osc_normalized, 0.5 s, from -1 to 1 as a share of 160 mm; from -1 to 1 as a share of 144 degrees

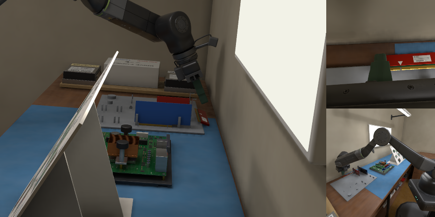R 849 -148 806, 38 -24 -89, -54 -84 0, 0. Base. Camera -111 -1315 1171, 56 79 -26, 83 -56 7

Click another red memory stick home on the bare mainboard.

[0.000, -0.001, -0.120, 0.000, 0.001, -0.002, 1.00, 0.000, 0.000, 0.000]
